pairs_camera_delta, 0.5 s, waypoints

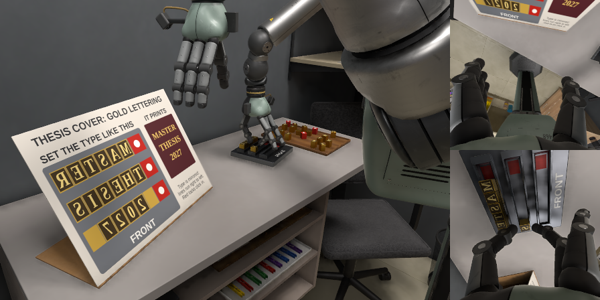R 102 -34 1115, 3 93 35, 79 19 -58, 24, tips 0 -22 145, 23 88 141, 0 19 146, -23 85 142. L -30 -114 623, -1 92 39, 38 -35 85, 126, tips 0 76 145, 23 -74 147, 0 -74 147, -23 -74 147. Base. Camera 1316, 1 -92 -39

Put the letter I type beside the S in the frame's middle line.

R: position x=+125 y=-64 z=+131 rotation rx=+0.1 ry=+19.8 rz=+7.7 grip=-1 thumb thumb_x=+0 thumb_y=+1 thumb_z=+0 index index_x=+0 index_y=+14 index_z=-11 middle middle_x=+0 middle_y=+1 middle_z=+0 ring ring_x=+0 ring_y=+17 ring_z=-13 | L: position x=+1 y=+0 z=+0 rotation rx=+0.1 ry=+0.0 rz=+0.1 | base forward=+0 left=+0 turn_left=+0.0
